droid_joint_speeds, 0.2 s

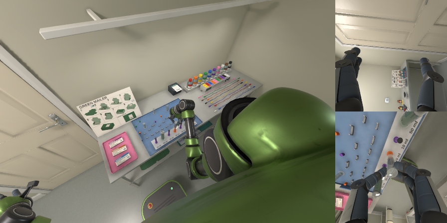R joints 26 1 117 31 -95 132, 456 -351 167, -5 -2 -100, -86 -51 5, 12, tips 0 -15 144, 12 14 146, -12 14 146. L joints 34 -12 143 0 -80 0, 467 483 388, 83 56 0, 0 0 -100, 126, tips 0 75 145, 12 -74 147, -12 -74 147. Torso joints 750. Base. Head -33 52. Camera 96 -41 899, 52 -34 -78, -55 -84 0

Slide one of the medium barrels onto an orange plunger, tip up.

[0.01, -0.11, -0.30, 0.00, 0.35, -0.22, 1.00, 0.000, 0.000, 0.000, 0.000, 0.000, 0.000, 0.000, 0.000, 0.000, 0.00, 0.00, 0.00, 0.00, 0.00, 0.00, 0.00, 0.000, 0.000, 0.000, 0.000, 0.000, 0.000, 0.000, 0.000, 0.000, 0.000, 0.000, 0.000, 0.00, 0.00, 0.00]
